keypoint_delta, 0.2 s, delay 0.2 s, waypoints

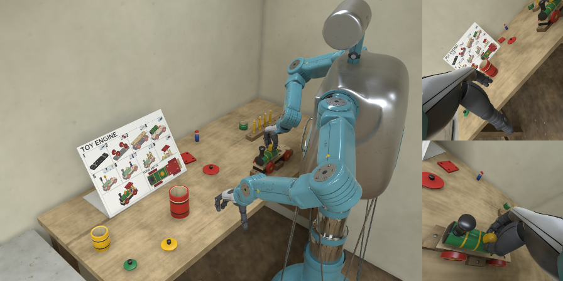R 258 987 1521, 2 100 -1, -43 1 90, 18, tips 14 29 125, 22 63 126, 4 61 124. L 64 916 1000, 0 100 0, 63 1 -78, 96, tips 15 12 123, 21 -106 124, 4 -106 125. Base. Camera 1092, 0 53 85, 100 1 0

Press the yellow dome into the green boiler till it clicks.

R500500500494500514507500486t500503500i499498500m500499500 L500500500501500501499500499 B500500500
